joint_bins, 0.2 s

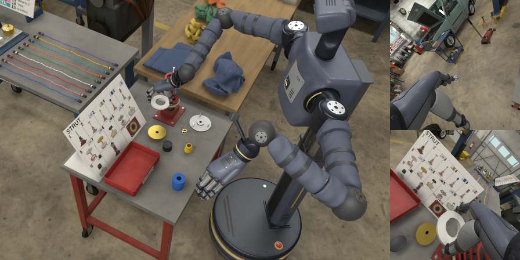R joints 76 41 -107 92 36 -60 92, 600 -227 221, -1 0 -100, 96 -29 -1, 84, tips 15 -3 125, 24 96 125, 6 96 125, -10 42 56, -22 41 51. L joints 95 84 -70 117 71 -91 54, 470 430 552, 0 0 -100, -91 -42 0, 96, tips 15 12 123, 21 -106 124, 4 -106 125, -13 -107 122, -28 -104 102. Torso joints 859. Base. Camera 694 1038 1512, -14 -64 -76, -99 8 11

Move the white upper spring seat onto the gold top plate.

111 112 126 102 116 140 136 184 128 128 128 128 128 128 128 128 128 128 128 128 128 128 128 128 128 128 127 128 127 128 255 128 128 128 128 128 128 128 128 128 128 128 128 128 128 128 127 128 128 128
